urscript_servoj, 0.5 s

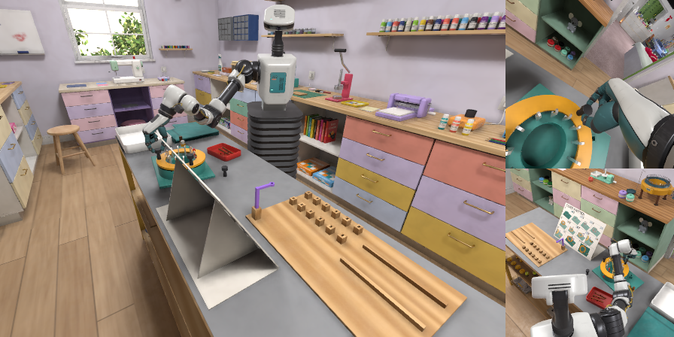R joints 45 34 78 1 -94 45, 549 -558 116, 0 0 -100, 48 -88 0, 10, tips 15 30 124, 16 65 125, 6 45 63, -10 43 56, -22 42 51. Torso joints 270. Base. Camera 1486 -239 504, -89 7 -46, 7 100 1
servoj([0.7813, 0.5962, 1.3640, 0.0123, -1.6489, 0.7906])
rq_move(228)
set_thumb([0.015, 0.030, 0.124])
set_index([0.016, 0.065, 0.125])
set_middle([0.006, 0.045, 0.063])
set_ring([-0.010, 0.043, 0.056])
set_little([-0.022, 0.042, 0.051])
set_torso([0.270])
set_base([0.000, 0.000, 0.0000])

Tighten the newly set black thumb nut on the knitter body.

servoj([0.8037, 0.5771, 1.3300, -0.0352, -1.6616, 0.8257])
rq_move(255)
set_thumb([0.017, 0.044, 0.119])
set_index([0.018, 0.050, 0.120])
set_middle([0.006, 0.044, 0.064])
set_ring([-0.011, 0.042, 0.056])
